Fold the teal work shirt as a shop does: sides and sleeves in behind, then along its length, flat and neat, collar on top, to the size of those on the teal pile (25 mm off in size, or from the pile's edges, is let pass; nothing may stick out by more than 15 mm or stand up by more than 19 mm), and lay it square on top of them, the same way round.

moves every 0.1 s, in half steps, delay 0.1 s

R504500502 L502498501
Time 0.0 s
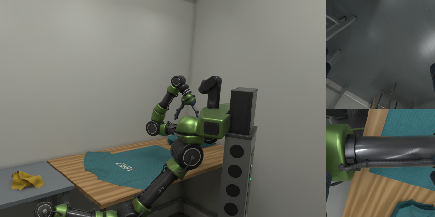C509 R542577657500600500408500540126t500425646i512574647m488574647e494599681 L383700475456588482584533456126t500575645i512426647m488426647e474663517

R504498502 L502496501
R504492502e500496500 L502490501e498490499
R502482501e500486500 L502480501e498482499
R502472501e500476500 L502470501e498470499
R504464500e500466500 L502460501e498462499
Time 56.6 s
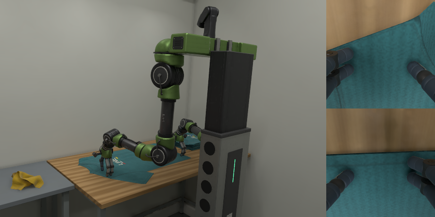C509 R535655727502600498574498433069t500456646i512543647m488542647e587604640 L425655624500600499439501579069t500544645i512457647m488457646e508604563

hold
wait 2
R500504500t500505500i500495500m500495500 L500504500t500495500i500505500m500505500
L499504502
R497504503 L498504504t500495500
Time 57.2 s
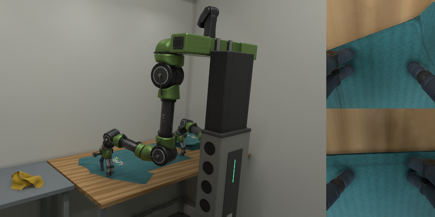C509 R535655727501600498574498433065t500458645i512540647m488540647e587604640 L425655624500600499439501579065t500542645i512459647m488459646e507604563

R497504503t500505500i500495500m500495500 L497504503t500495500i500505500m500505500
R497504503t500505500i500495500m500495500 L496504505t500495500i500505500m500505500
R497504503t500505500i500495500m500495500 L496504505t500495500i500505500
R496504505t500505500i500495500m500495500 L496504505t500495500i500505500m500505500
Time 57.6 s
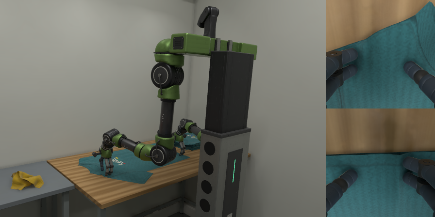C509 R534655728501600498574498433057t500462645i512535647m488535647e587604641 L424655625500600499439501579057t500538645i512464647m488463646e506604564

R496504505t500505500i500495499m500495499 L496504505t500495500i500505500m500505500
R496504505t500505500i500494499m500494499 L496504505t500495500i500505500
R496504505t500505500i500495500m500495500 L496504505t500495500i500505500m500505500
R496504505t500505500i500496500m500495500 L496504505i500505500
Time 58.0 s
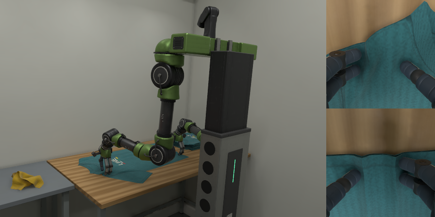C509 R533655729501600498574498433046t500467645i512530646m488530646e586604642 L423655626500600499439501579048t500533645i512468647m488467646e505604565

R497504503t500504500i500496500m500495500 L496504505t500496500i500505500m500504500
R497504503t500504500i500495500m500495500 L496504505t500496500i500505500m500504500
R496504505t500504500m500495500 L496504505t500496501i500505500m500504501
R496504505i500496500m500495500 L496504505t500496501i500505500m500504501
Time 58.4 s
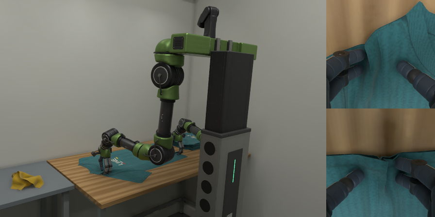C509 R533655730501600498574498433037t500471645i512525646m488525647e585604643 L422655627500600499439501579039t500528645i512473647m488471646e504604565

R496504505t500504500i500496500m500495500 L496504505t500496500i500505500m500504500
R496504505t500504501i500496500m500495500 L496506505t500495500i500505500m500505500
R496504505i500496500m500495500 L496506505t500495500i500505500m500505500
R496504505t500503501i500496500m500495500 L496504505i500505500m500505500
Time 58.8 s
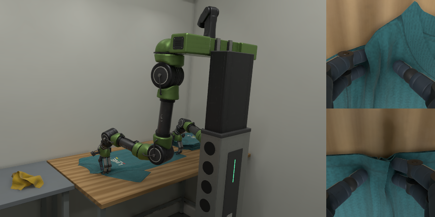C509 R532655731501600498574498433027t500476645i512521646m488520647e585603644 L421655628500600499439501579029t500523645i512478647m488475647e503604566

R496504505t500504500i500496500m500495500 L496504505t500496500i500505500m500505500
R498504505t500504500i500496500m500495500 Lt500496500i500505500m500505500
R498504505t500504500i500496500m500495500 L496504505t500496500i500505500m500505500
R498504505t500504501i500496501m500495500 L496504505t500496500i500505500m500505500
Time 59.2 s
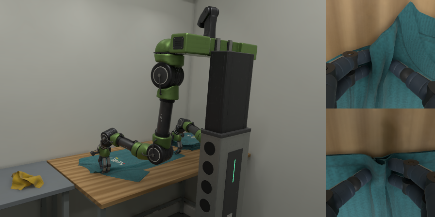C509 R531655732502600498574497433018t500481645i512517646m488516647e584603646 L421655629500600499439501579020t500518645i512483647m488480646e502604567

R496504505t500503501i500496501m500495500 L496504505i500505500m500504500
R496504505t500504501i500495500m500494500 L498504505t500497501i500505500m500504500
R497504503t500505500i500494499m500494499 L498504505t500497501i500505500m500504500
Rt500505500i500494499m500494499 Lt500497501i500505500m500504501
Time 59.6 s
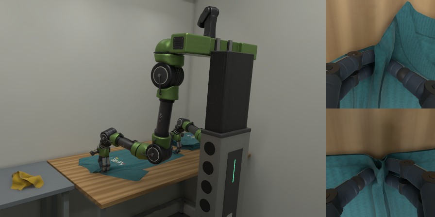C509 R530655733502600498574497433009t500486646i512513647m488511647e583603647 L420655630500600499439501579011t500514645i512488647m488484646e501603567

Rt500505500i500494500m500494500 Lt500496500i500506499m500504500
Rt500505500i500495500m500494500 Lt500496500i500506500m500505500
Rt500500499i500495500m500494500 Lt500495500i500506500m500505500
Rt500500499i500494499m500495499 Lt500499500i500506500m500505500
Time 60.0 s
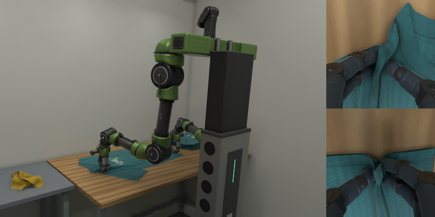C509 R530655733502600498574497433004t500488646i512509647m488508648e583603647 L420655630500600499439501579005t500512646i512491648m488487647e501603568

Ri500493499m500497498 Lt500500499i500502499m500506500
Lt500500499m500507499
Rt500501500i500494499m500499499 Lm500507499
Rt500512495i500491495m500489495 Lt500494498i500506498m500505498
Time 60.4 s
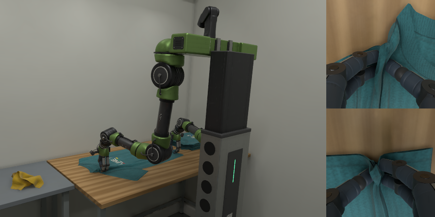C509 R530655733502600498574497433003t500486646i512505647m488507647e583603647 L420655630500600499439501579005t500513646i512492647m488491647e501603568

Rt500523488i500482490m500480490 Lt500482492i500516493m500514494
Rt500531481i500476485m500474485 Lt500472484i500524487m500522488
Rm500475486 Lt500469481i500526485m500524486
hold
